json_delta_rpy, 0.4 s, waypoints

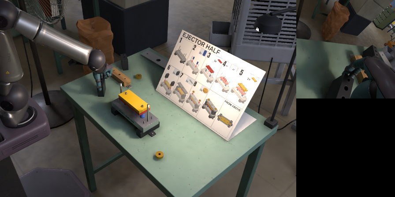R 422 -64 55, 2 2 -100, 68 73 2, 55, tips 15 11 124, 24 82 125, 6 82 125, -10 40 64, -21 39 58. Base. Camera -164 -1069 918, 50 58 -64, 76 -65 0

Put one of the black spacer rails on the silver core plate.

{"arm": {"position": {"x": 0.5, "y": -1.0, "z": 12.5}, "grip": 0.41, "thumb": {"thumb_x": 2.1, "thumb_y": 31.9, "thumb_z": -6.0}, "index": {"index_x": -0.9, "index_y": -17.2, "index_z": -1.9}, "middle": {"middle_x": 0.1, "middle_y": -18.1, "middle_z": -4.0}, "ring": {"ring_x": 0.1, "ring_y": -0.3, "ring_z": -4.0}, "little": {"little_x": 1.0, "little_y": 1.0, "little_z": -3.0}}, "base": {"forward": -0.1, "left": -0.2, "turn_left": 0.0}}
